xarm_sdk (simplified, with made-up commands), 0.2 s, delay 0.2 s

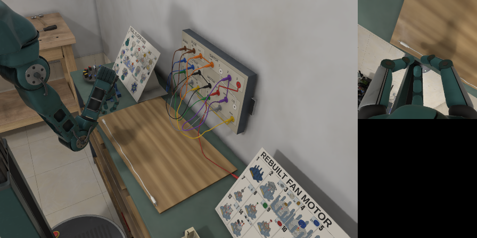R 336 219 976, 3 9 -100, 8 -99 -9, 18, tips 0 -17 153, 15 9 153, -15 9 153. Base. Camera 121 -834 1766, 38 67 -63, 88 -48 2
arm.set_servo_cartesian([336.1, 219.1, 976.4, -175.0, -2.2, 4.5])
arm.set_gripper_position(103)
arm.move_thumb(0.0, -17.0, 152.9)
arm.move_index(14.9, 8.6, 152.8)
arm.move_middle(-15.2, 8.8, 152.6)
base.move(0.0, 0.0, 0.0)

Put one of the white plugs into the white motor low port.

arm.set_servo_cartesian([317.9, 261.1, 913.8, -178.8, 0.3, 3.1])
arm.set_gripper_position(108)
arm.move_thumb(0.0, -16.8, 152.4)
arm.move_index(14.7, 8.4, 152.4)
arm.move_middle(-15.9, 8.7, 152.5)
base.move(0.2, 0.0, 0.0)
